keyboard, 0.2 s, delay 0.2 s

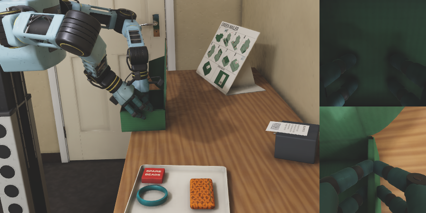R -69 459 1216, 68 72 12, 0 15 -99, 0, tips 20 -5 129, 19 6 130, -19 11 131, -19 -9 131. L -93 516 1377, 0 100 0, 0 0 -100, 40, tips 19 28 131, 19 -28 131, -19 -28 131, -19 28 131. Base. Camera 534, -2 34 94, 100 5 0

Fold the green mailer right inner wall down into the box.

R> thumb 0 -1 0 index 0 1 0 middle 0 1 1 ring 0 -1 1 L> x4
